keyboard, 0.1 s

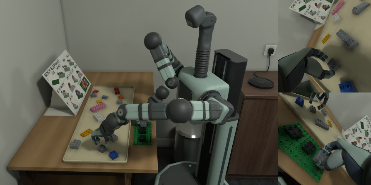R 22 768 1083, 1 100 0, -100 1 3, 26, tips 13 19 104, 20 57 105, 5 58 105, -9 36 46. L -175 760 896, 0 100 0, 82 0 -57, 42, tips 13 -12 105, 20 -67 106, 5 -67 106, -8 -34 55. Base. Camera 1586, 0 48 88, 100 0 0

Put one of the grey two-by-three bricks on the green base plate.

R> w1 x15 L> w1 x1
